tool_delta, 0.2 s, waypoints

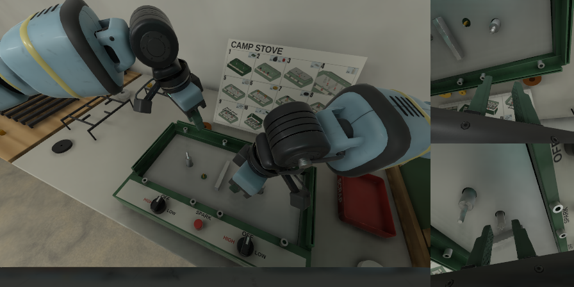R 58 365 191, -24 96 16, -62 -2 -79, 30. L -52 289 329, 22 96 14, -59 1 81, 32. Base. Head 0 49. Camera 1320, 0 76 65, 100 0 0

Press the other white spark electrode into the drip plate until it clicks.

R497494460500500500500 L500500500 B500500500 E501500
